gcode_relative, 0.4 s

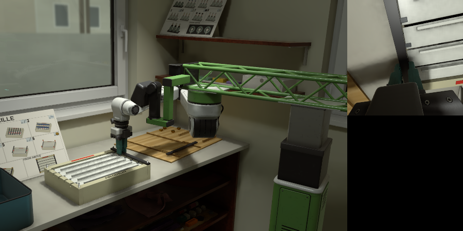R 741 41 84, 0 0 -100, 20 98 0, 17. Base. Camera -322 1280 678, 51 -82 -25, -84 -54 3

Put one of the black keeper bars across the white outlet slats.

G91 G1 X0.0 Y0.0 Z0.0 A0.0 B0.0 C0.0 S26.9
